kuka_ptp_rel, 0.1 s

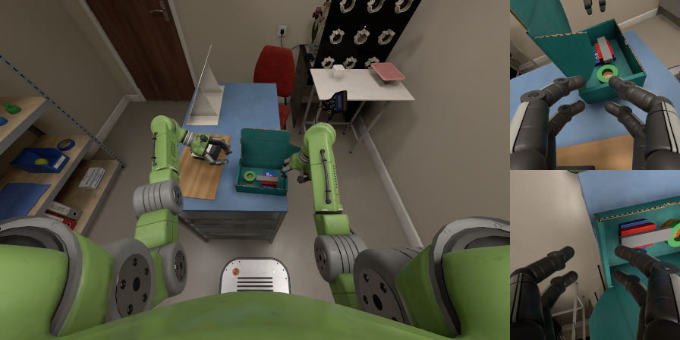R joints -2 -36 96 51 54 -132 -24, 470 -162 960, 10 9 -99, 24 96 11, 49, tips 19 -33 146, 18 32 146, -18 32 147, -18 -32 147. L joints 15 11 64 18 108 -140 25, 551 127 980, -9 -82 -57, -92 29 -27, 28, tips 19 24 146, 18 -20 145, -18 -21 146, -18 21 145. Torso joints 737. Base. Head 0 57. Camera 103 1 1570, 54 0 -84, 0 -100 0

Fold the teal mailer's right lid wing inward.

R: PTP_REL {A1 2.59, A2 1.86, A3 0.03, A4 -2.28, A5 3.91, A6 -1.79, A7 2.50}
R: GRIP(50.3)
L: PTP_REL {A1 -0.47, A2 -1.38, A3 2.06, A4 0.75, A5 -0.61, A6 -2.28, A7 -0.63}
L: GRIP(32.0)
